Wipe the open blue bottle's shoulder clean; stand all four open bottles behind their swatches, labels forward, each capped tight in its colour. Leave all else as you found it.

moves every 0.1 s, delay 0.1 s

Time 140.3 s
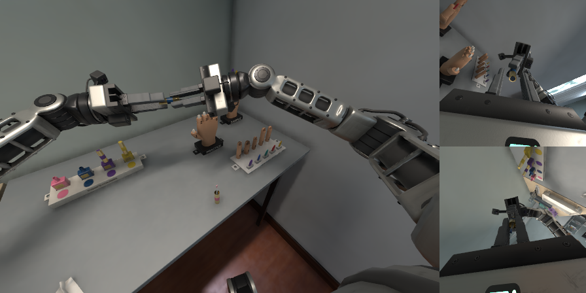C541 R471537339402518491519571432013e587547313 L468537338596500528520429432034e388552258 E484541

hold
hold
L500500500500500500466
hold
hold
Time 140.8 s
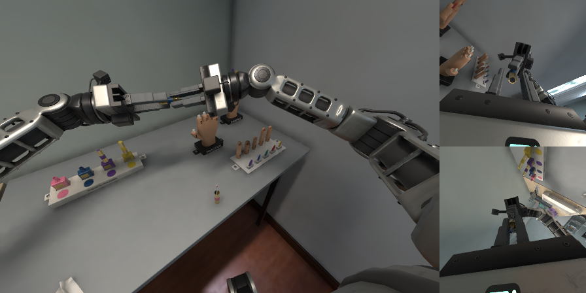C541 R471537339402518491519571432013e587547313 L469537338596500528520429432022e388553258 E484541

hold
R500500500500500500531
hold
hold
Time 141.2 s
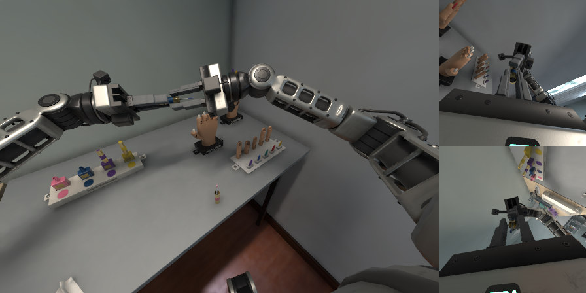C541 R471537339402518491519571432040e587547313 L469537338596500528520429432013e388553258 E484541

hold
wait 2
L492500499
L483500498500500501500
L472499500499500506500
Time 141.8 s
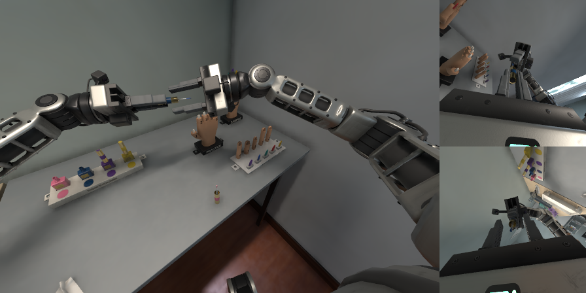C541 R471537339402518491519571432044e587547313 L467537338596501528520429432013e388552257 E484541

R500501499500500499500 L463498504497500512500
R502503497500500496500 L455497512496500519500
R504507494500500492500 L449497517495501525500
R508512490499501487500 L446499517493501530500
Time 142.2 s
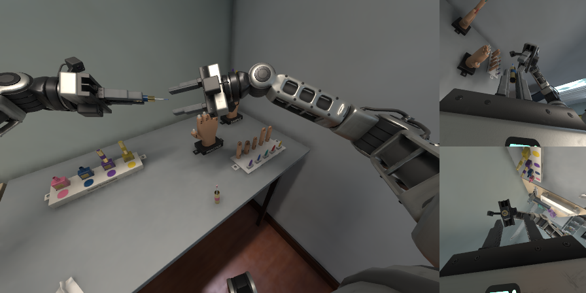C541 R471538338403522491522570432044e587547313 L450536341594521527534432435013e385545256 E484541

R512517485499501482494 L443502512492500532500
R515521479499502476500 L441505503493500533500e510456513
R519526476499502471500 L441508494493501533500
R522528474499503468500 L444514485492501533500
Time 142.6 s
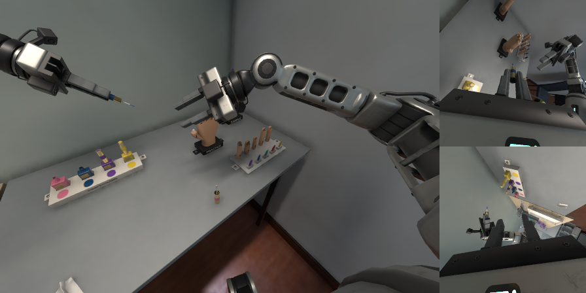C541 R476546330413549493540560430038e590538312 L426537344574563522562448441013e389527263 E484541

R523529473499503467500 L449523480491502533500
R523528472499503467500e485471506 L455534476491502533500
R524528473499504466500e482471507 L461541474492502533500
R525527474500505467500 L467545475493502530500
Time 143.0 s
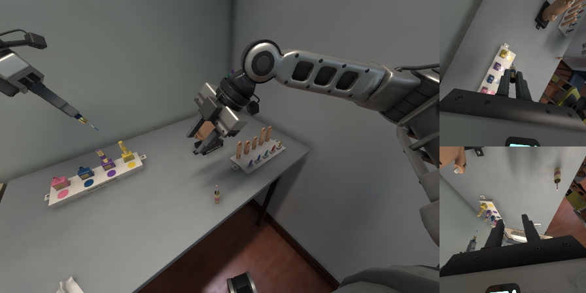C541 R486559319445584496559535428038e588526314 L405548335537593510579475445013e388519261 E484541

R524526475501504468500 L473543478493502526500e490503486
R522524478501504472500 L480536484494501519500
R518522481501503477500 L487526489496501513500
R513519486500502484500 L494516495
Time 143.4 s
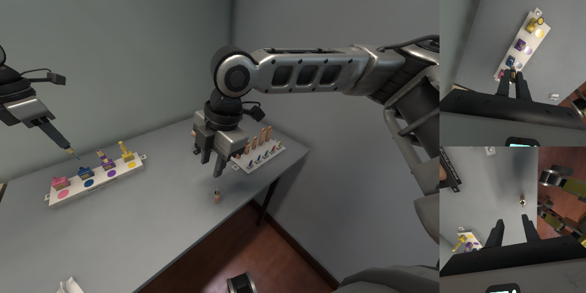C541 R496569309486599499564509424038e577517317 L394565326504600501583497444013e384520255 E484541

R509515491500501489500 L498508498500500502500
R505510495500501494500
R501506498 L500501500
R500503499
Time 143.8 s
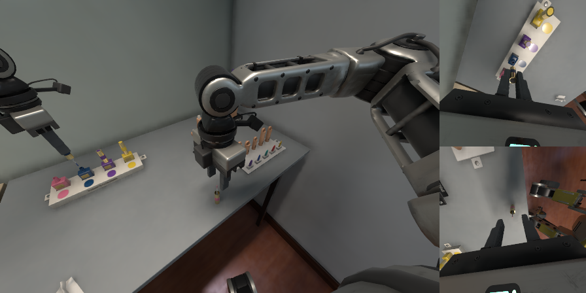C541 R500575306500600500563500423038e571516319 L393568325500600500583500444013e383521254 E484541

hold
L501500500
hold
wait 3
L500502500
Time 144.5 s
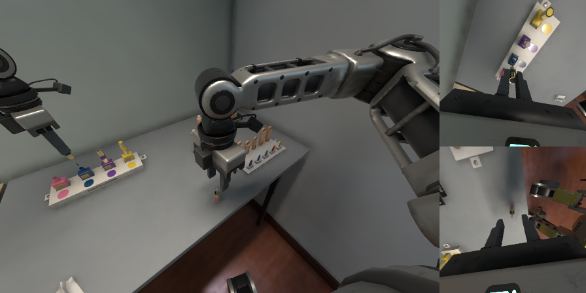C541 R500575306500600500563500423038e571516319 L393568325500600500583500444013e383522254 E484541

L500504500
L500506500
L500508500
L500511500
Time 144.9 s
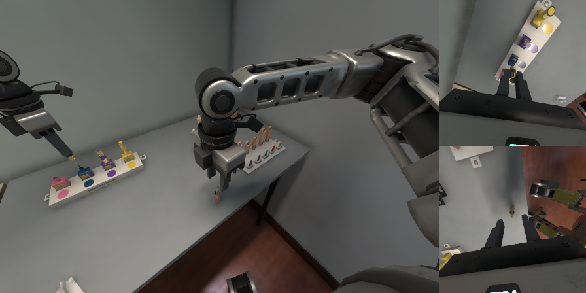C541 R499575306500600500563500423038e571516319 L393570325500600500583500444013e383522254 E484541

L500513500
L500514500
L500512500
L500509500
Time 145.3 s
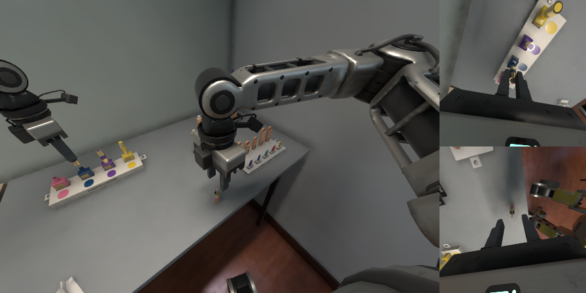C541 R500575306500600500563500423038e571516319 L393575326500600500583500444013e383524254 E484541

L500506500
L500503501
L500501501
hold
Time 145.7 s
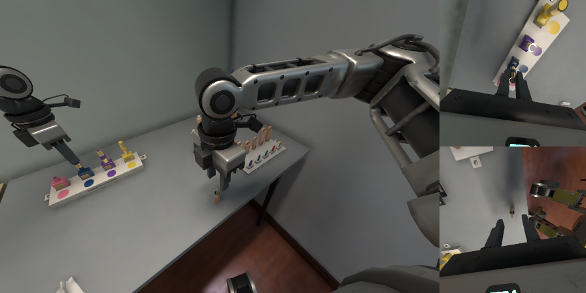C541 R500575306500600500563500423038e571516319 L393578326500600500583500444013e383526254 E484541

L500500500
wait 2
L500500499
L500501499
L500502499
L500504499
L500506500
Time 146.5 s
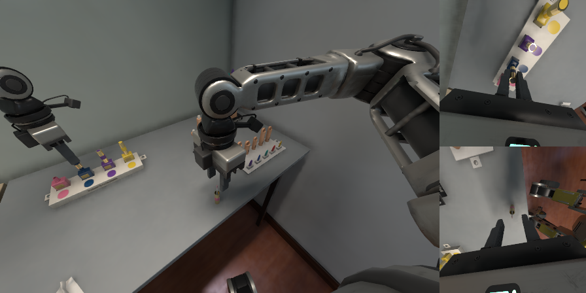C541 R499575306500600500563500423038e571516319 L393578325500600500583500444013e383526254 E484541

L500506500
L500505500
hold
hold
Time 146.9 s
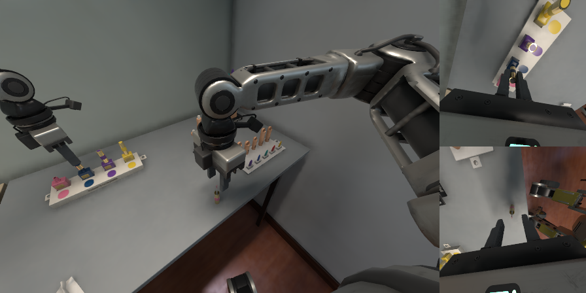C540 R499575306500600500563500423038e570516319 L393579325500600501583501444013e382526254 E484541

L499502500
L499498500
L499497500
L500496500
L500500501
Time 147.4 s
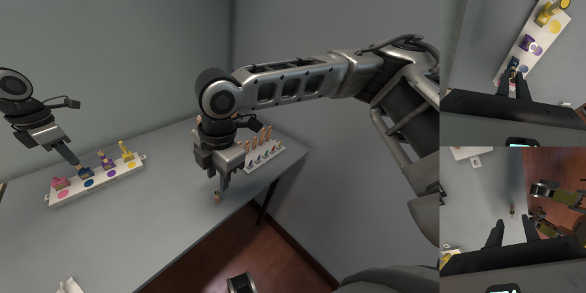C541 R500575306500600500563500423038e571516319 L393578325500600500583500444013e382526254 E484541

L500504501
L500506500
L500506499
L500506499
